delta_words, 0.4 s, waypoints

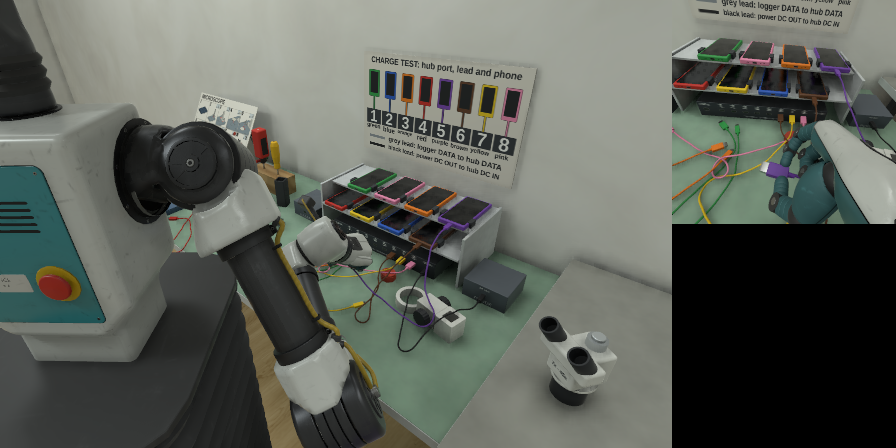R -6 569 755, -26 86 43, 86 0 51, 4, tips 18 33 106, 21 59 108, 6 45 62, -10 43 56, -22 42 51. Base. Camera 1442, -2 52 85, 100 4 0

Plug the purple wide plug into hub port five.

R right 53 down 3 away 60 tipnear 5 cw 29 tipright 1 close 4t502517490i501483490m500500500r500500500l500500500 B500500500
